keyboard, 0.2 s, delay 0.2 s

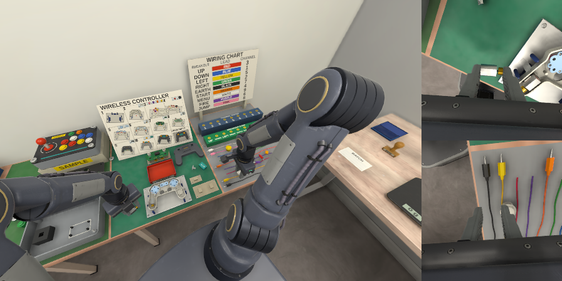R 134 645 374, 0 100 0, -37 0 93, 28. L -316 664 219, 0 100 0, 68 0 73, 33. Base. Camera 1528, 0 75 66, 100 0 0

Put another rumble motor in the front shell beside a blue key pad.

L> d15 r6 w7 e8 x4
